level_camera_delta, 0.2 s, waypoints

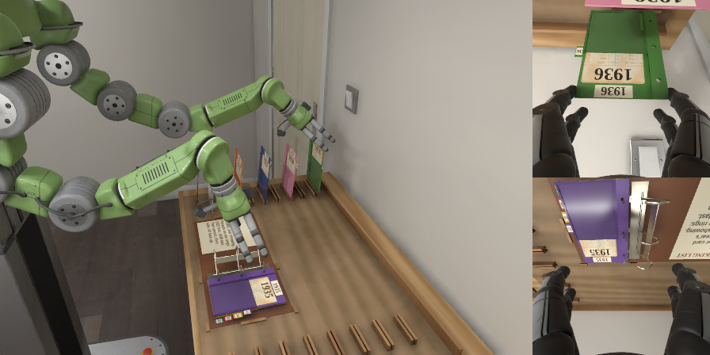R -47 569 773, 33 94 6, -24 2 97, 126, tips 18 -79 144, 18 79 144, -18 79 144, -18 -79 144. L 181 487 1230, 70 69 17, -24 0 97, 122, tips 18 69 147, 18 -68 146, -18 -59 148, -18 59 148. Base. Camera 719, -1 46 89, 100 1 0

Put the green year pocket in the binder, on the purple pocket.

R536490529506500481500t500500500i500500500m500500500r500500500 L513482458498499503485t500496501i500506502m500500500r500501500 B500500500
